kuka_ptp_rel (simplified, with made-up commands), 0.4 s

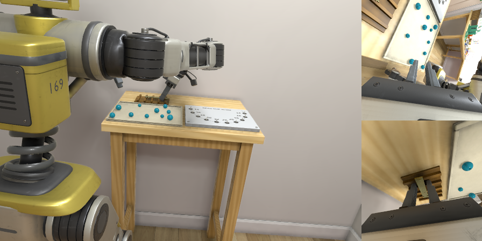R joints 87 32 -98 56 -60 72 -75, 577 -176 19, -2 45 -89, -100 -4 0, 26. L joints 84 18 -87 67 -46 84 -15, 437 -26 96, -51 -56 -65, -65 -25 72, 20. Torso joints 370. Base. Camera -505 -369 358, 92 9 -38, 13 -99 9

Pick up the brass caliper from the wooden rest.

R: PTP_REL {A1 -0.07, A2 -0.11, A3 0.05, A4 -0.33, A5 0.06, A6 0.11, A7 -0.19}
R: GRIP(9.7)
